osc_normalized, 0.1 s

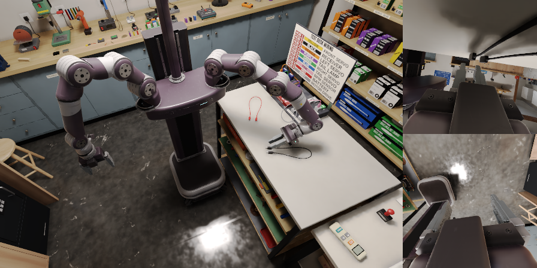R 238 -499 121, 0 0 -100, 0 -100 0, 94. L 406 343 43, -18 -83 -52, 98 -21 0, 22. Base. Camera 917 -177 978, -61 17 -78, 36 93 -8

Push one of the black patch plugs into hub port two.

[0.000, 0.000, 0.000, 0.000, 0.000, 0.000, -1.00, -0.001, 0.003, -0.015, 0.000, 0.000, 0.000, 0.54, 0.000, 0.000, 0.000]
